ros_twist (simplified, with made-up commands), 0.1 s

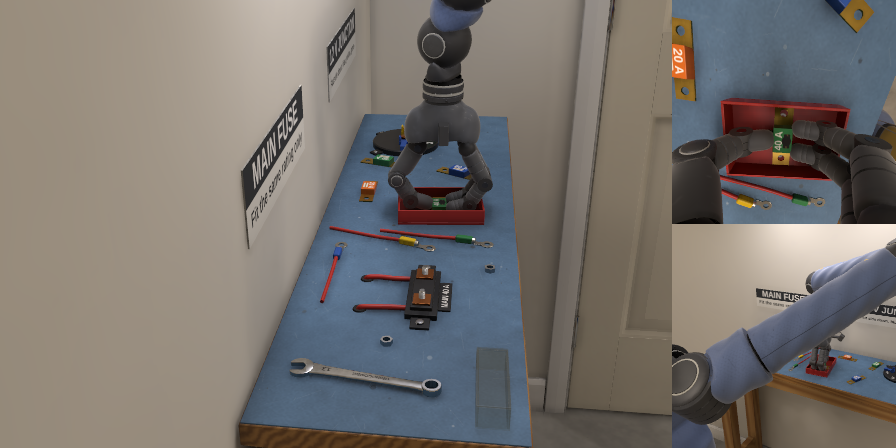R 700 -258 6, 0 1 -100, -99 -12 0, 18, tips 0 -23 158, 15 18 160, -15 18 160. Camera 617 902 550, 19 -88 -44, -98 -19 -3

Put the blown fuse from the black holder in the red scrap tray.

twist: {linear: {x: 0.000, y: 0.001, z: 0.000}, angular: {x: 0.00, y: 0.00, z: 0.00}}
gripper: {position: 0.015}
thumb: {thumb_x: 0.000, thumb_y: -0.028, thumb_z: 0.017}
index: {index_x: 0.000, index_y: 0.018, index_z: 0.015}
middle: {middle_x: 0.000, middle_y: 0.024, middle_z: 0.016}
